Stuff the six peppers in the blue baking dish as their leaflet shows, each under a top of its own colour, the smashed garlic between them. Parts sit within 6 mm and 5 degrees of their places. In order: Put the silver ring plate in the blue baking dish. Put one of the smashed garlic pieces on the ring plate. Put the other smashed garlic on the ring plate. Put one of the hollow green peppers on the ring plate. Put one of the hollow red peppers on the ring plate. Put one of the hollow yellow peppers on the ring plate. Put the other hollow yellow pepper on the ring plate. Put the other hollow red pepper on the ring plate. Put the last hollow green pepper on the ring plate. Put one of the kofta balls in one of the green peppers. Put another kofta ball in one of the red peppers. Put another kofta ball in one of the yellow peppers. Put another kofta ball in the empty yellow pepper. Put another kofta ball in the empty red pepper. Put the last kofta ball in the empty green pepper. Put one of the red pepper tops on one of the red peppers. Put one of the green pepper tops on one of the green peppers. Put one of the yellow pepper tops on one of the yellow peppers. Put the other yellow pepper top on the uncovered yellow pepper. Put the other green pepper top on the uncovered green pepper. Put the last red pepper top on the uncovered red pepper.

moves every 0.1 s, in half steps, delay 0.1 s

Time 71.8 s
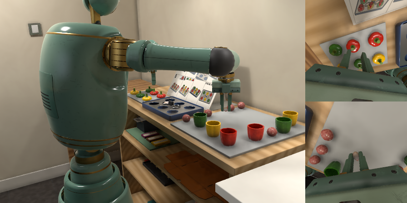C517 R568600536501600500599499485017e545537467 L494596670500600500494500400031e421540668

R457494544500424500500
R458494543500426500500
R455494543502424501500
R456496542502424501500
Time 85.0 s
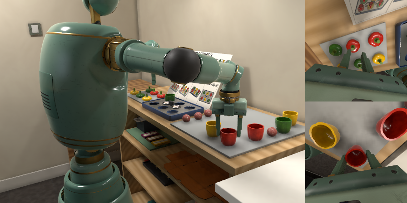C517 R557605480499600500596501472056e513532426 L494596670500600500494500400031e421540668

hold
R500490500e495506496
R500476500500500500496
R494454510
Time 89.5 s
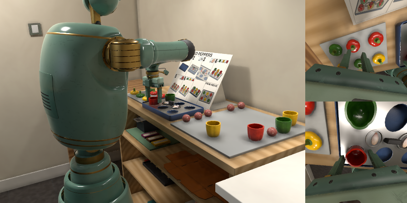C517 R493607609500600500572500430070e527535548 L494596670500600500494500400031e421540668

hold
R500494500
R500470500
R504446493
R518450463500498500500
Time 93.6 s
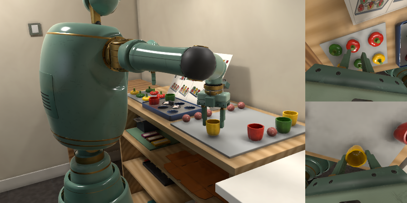C517 R548602500500600500585500447056e524533434 L494596670500600500494500400031e421540668

R484462574
R479468598
R474474610500502500500e571480592
R473476614501504498500e566476604
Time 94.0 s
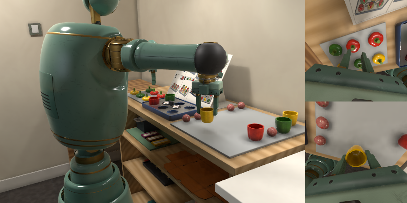C517 R545595518500600499585500447056e534532445 L494596670500600500494500400031e421540668

R473480614501504498500
R472486616502504501500
R472488616502504501500
R474492617503504500500
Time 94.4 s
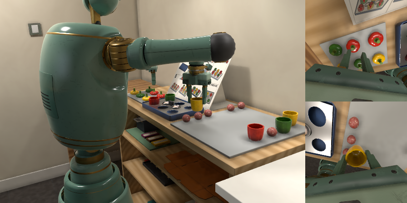C517 R539591544500600499583499444056e547527470 L494596670500600500494500400031e421540668

R473494617503506500500
R474496617503506500500
R473496617503504500500
R473496617503504500500
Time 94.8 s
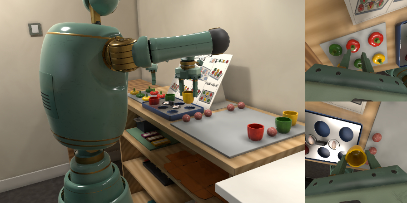C517 R533590570500600499580499441056e550524498 L494596670500600500494500400031e421540668

R473498617
R475506613503502500500
R478518602
R485534566
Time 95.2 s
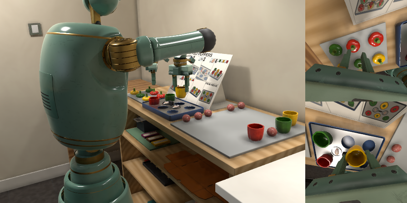C517 R527591595500600499579499439056e544525523 L494596670500600500494500400031e421540668

R495542527
R500528506
R501510498
hold
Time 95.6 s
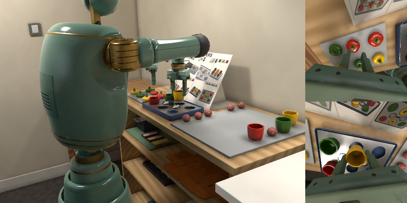C517 R526598601500600500579500439056e540530532 L494596670500600500494500400031e421540668

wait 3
R501500498
hold
R501498498
hold
R500498500
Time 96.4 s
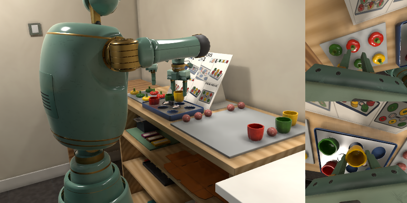C517 R526598601500600500579500439056e540530532 L494596670500600500494500400031e421540668

hold
R498506499500502500500
R497518500
R499528502
R500534500
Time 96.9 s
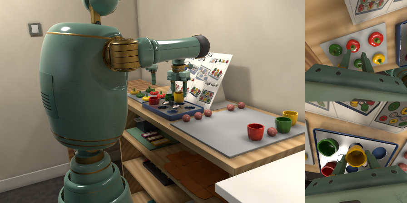C517 R526600601500600500579500438056e540532532 L494596670500600500494500400031e421540668

R498530499
R498520499
R498510499
hold
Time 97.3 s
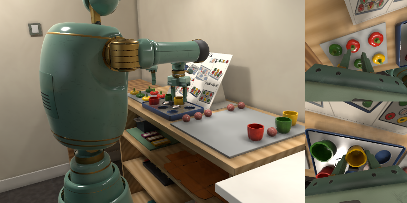C517 R526607601500600500579500438056e539536532 L494596670500600500494500400031e421540668

R498502499500502500500
hold
hold
R498502499500500500514
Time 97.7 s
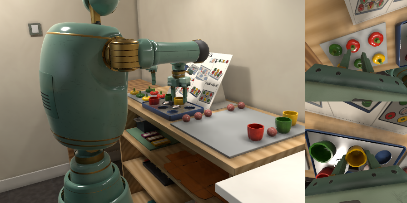C517 R526607601500600500578500438056e539536532 L494596670500600500494500400031e421540668

R498502499500500500513
hold
hold
R500482500
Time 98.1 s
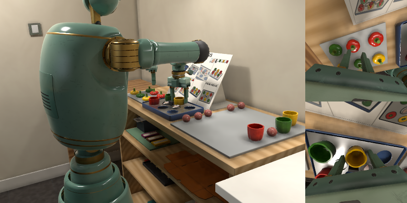C517 R526607601500600500578500438069e539536532 L494596670500600500494500400031e421540668

R500456500
R519448484
R549458458501500498500
R577476435503500497500
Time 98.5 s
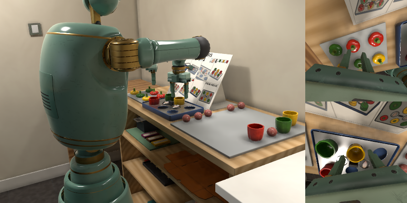C517 R528600600500600500578500438069e540531530 L494596670500600500494500400031e421540668

R593488422505502497500
R600496420508504494505
R600498420509504492500
R600498420511504491500
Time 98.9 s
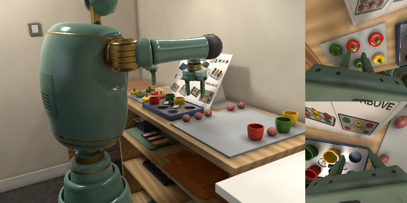C517 R548596584504600505577500436074e548530511 L494596670500600500494500400031e421540668

R600496420512504489500
R600496420512504489500
R602498418510506488500
R602496421510506488500
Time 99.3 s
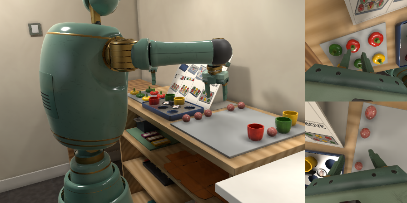C517 R567596569510599512576500435074e550533489 L494596670500600500494500400031e421540668

R600496420512504489500
R600496420512504489500
R602496418509504489500
R600496420508504491500
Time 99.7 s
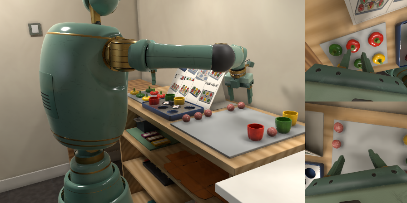C517 R593595548520596521573500432074e548536474 L494596670500600500494500400031e421540668

R602496418508504491500
R602496418507502492500
R599496419e506502518
R584504430e510502538
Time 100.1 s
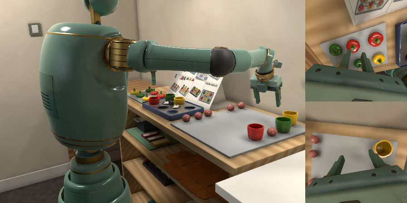C517 R616594530526593526572500430074e546538469 L494596670500600500494500400031e421540668

R563510451
R538510472
R515506489
R502500501
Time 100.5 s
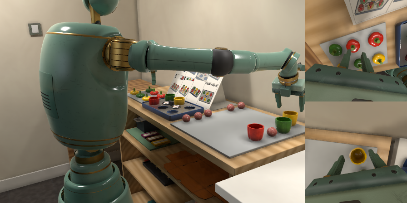C517 R629596518526593527572500430074e548539478 L494596670500600500494500400031e421540668

hold
hold
hold
hold
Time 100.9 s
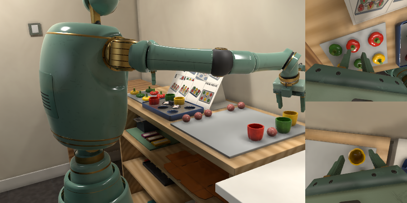C517 R630597518526593526572500430074e548539478 L494596670500600500494500400031e421540668

R499498502
hold
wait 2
R496510499
R494524495502500501500
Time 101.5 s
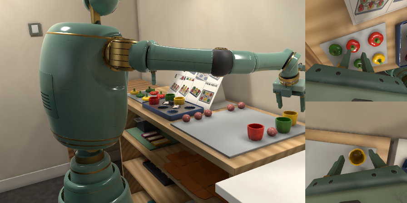C517 R630597518526593526572499430074e548539478 L494596670500600500494500400031e421540668

R494534495
R497534497
R498522499
R498508499501502498479
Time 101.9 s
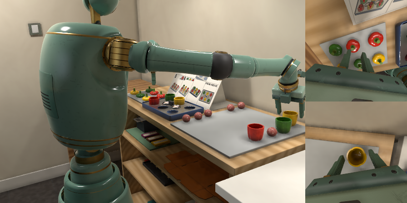C517 R629603517526593527572500430074e548542478 L494596670500600500494500400031e421540668

hold
R498500499500500500500
hold
R500496500
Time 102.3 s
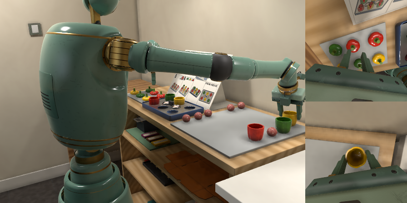C517 R629605517526593527571500430056e548543478 L494596670500600500494500400031e421540668

R500484500500500500495
R495466503
R471446515
R446436530
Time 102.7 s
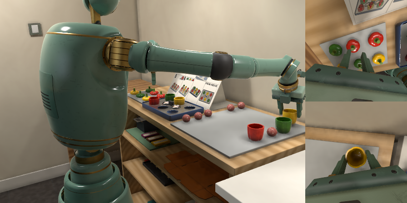C517 R629601518526593527571500430056e548541477 L494596670500600500494500400031e421540668

R420450542500498500500
R401468554e486476451
R394484559500496503500e489482467
R391494562500494503500e491490477
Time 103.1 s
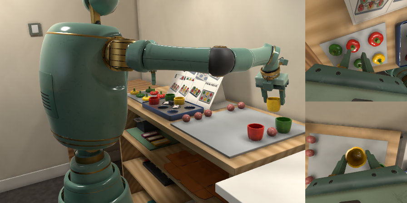C517 R613591527527592527571499430056e544536464 L494596670500600500494500400031e421540668

R391500562500492503500
R391498562500492503500
R390498561500492503500
R391498562502492501500
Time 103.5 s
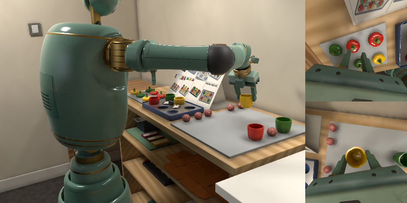C517 R590590541525593528575500433056e543534461 L494596670500600500494500400031e421540668

R391498562500492500500
R391500562499492502500
R393500561499492502500e518492550
R393498561502492501500
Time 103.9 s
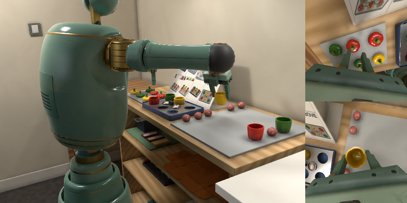C517 R566590554524593529578500438056e546534467 L494596670500600500494500400031e421540668

R391498562502492501500
R393498561499494502500
R393498561499494502500
R393498561500494500500
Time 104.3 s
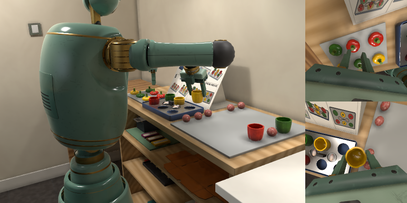C517 R542590568522593530581500442056e550533483 L494596670500600500494500400031e421540668

R394498559500494500500
R393500561502494501500
R397508559502496501500
R408518552
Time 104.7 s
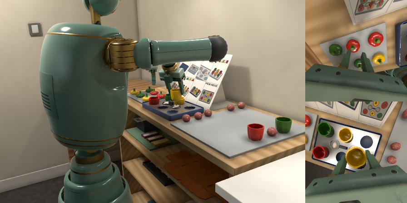C517 R518590582521593531584500445056e549531507 L494596670500600500494500400031e421540668

R440532533
R474540515
R493528502
hold
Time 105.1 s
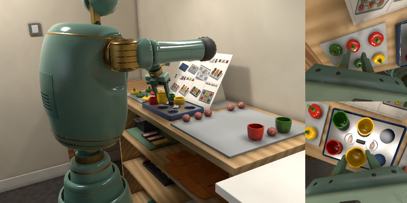C517 R504596590520593531584500446056e544534523 L494596670500600500494500400031e421540668

hold
hold
R503512500
R503526500
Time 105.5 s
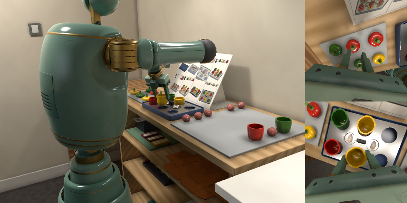C517 R504598590520593532584500446056e544535523 L494596670500600500494500400031e421540668

R502532501500498500500
R500532500
R500524500
R500516500
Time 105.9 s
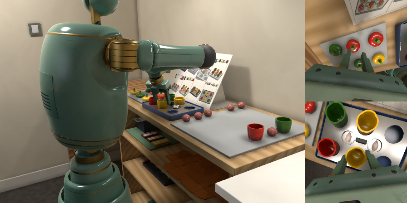C517 R505605590520593532585500447056e544540523 L494596670500600500494500400031e421541668

hold
R498504499
hold
hold
R498504499500500500514
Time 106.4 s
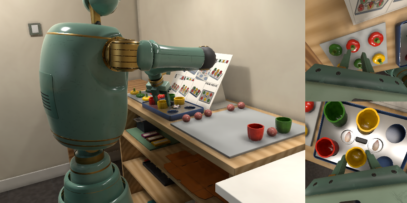C517 R505606590520593532585500447056e544542522 L494596670500600500494500400031e421540668

R498504499500500500513
R500500500
hold
R500482500
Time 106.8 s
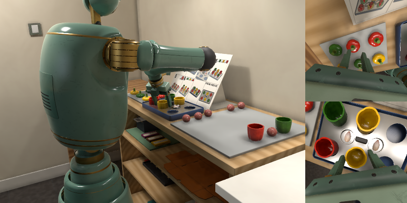C517 R505607590520592532585500447069e544542522 L494596670500600500494500400031e421541668

R500454500
R514446480497500500500
R539460449497498500500
R559478422496494502500
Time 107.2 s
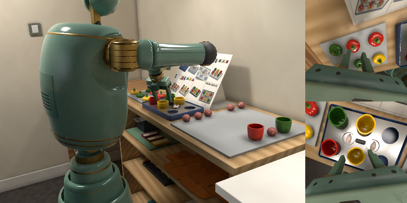C517 R506599589520593532585500447069e545536521 L494596670500600500494500400031e421540668

R571490405493492505500
R575498401489488507504
R576500399486486507500
R574500398486484507500
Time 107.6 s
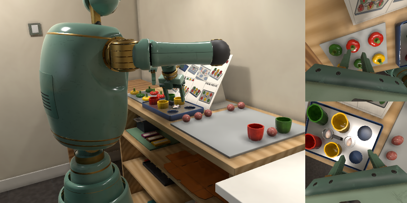C517 R519596572516594529587500451069e550534493 L494596670500600500494500400031e421541668

R574500398485484505500
R574500398483484504500
R576498396482482506500
R577498398482482506500
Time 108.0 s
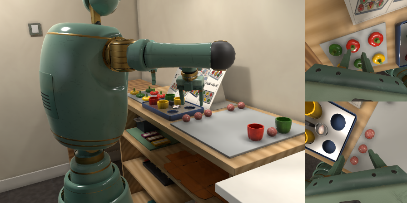C517 R538596547508598520593500464073e545533466 L494596670500600500494500400031e421541668

R577498398483482504500
R579498396485484503504
R579498396485486503500
R577500398485486503497
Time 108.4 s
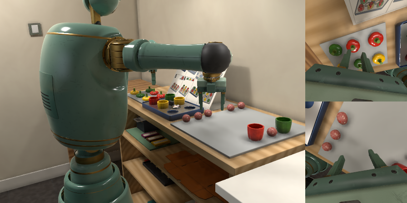C517 R555595524502600509597500476077e537532450 L494596670500600500494500400031e421541668

R579500396487488502500
R579500399492492501500
R579500399
R567504413
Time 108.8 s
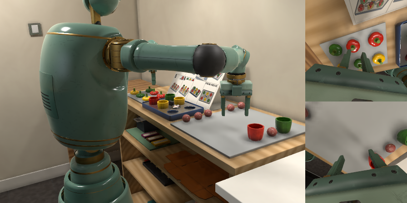C517 R572595502499600501599501485074e532532442 L494596670500600500494500400031e421541668

R550510435
R532512459
R513506482
hold
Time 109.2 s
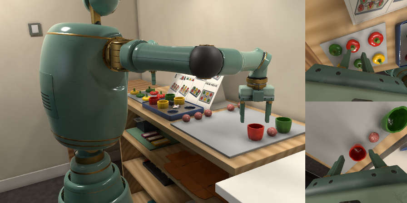C517 R583597487499600500599501485074e530533440 L494596670500600500494500400031e421541668

hold
R500510500498500499500
R500524500
R498532499
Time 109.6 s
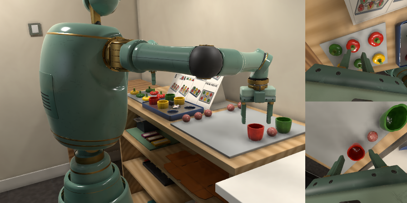C517 R584598487500600499599500485074e530533440 L494596670500600500494500400031e421540668

R498530499
R500520500
R500510500501500498479
hold
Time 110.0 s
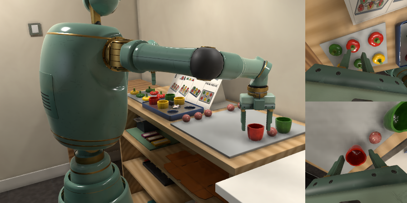C517 R584604487500600499599500485074e531534441 L494596670500600500494500400031e421541668

hold
hold
R498498499500500500497
R498484499
R496468505
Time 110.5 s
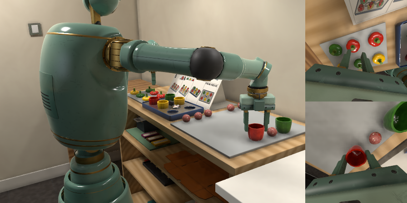C517 R584605487501600500599499485055e530534441 L494596670500600500494500400031e421541668

R483458533
R468458562e514484515
R457468587499506502500e525486529
R451478600499514502500
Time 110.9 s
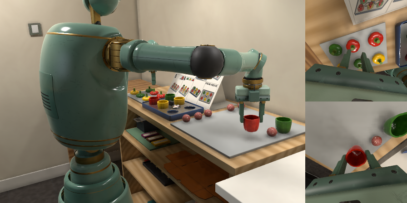C517 R580597494501600500599499485055e531532442 L494596670500600500494500400031e421540668

R447488605500518500500
R446488606500520500500
R446490606500524500500
R446490606502526501500
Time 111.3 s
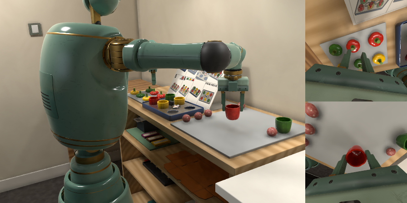C517 R569593517501600499596499473055e539531452 L494596670500600500494500400031e421540668

R447492605502526501500
R447492605502526501500
R446494606500526500500e527480597
R446496606500526500500
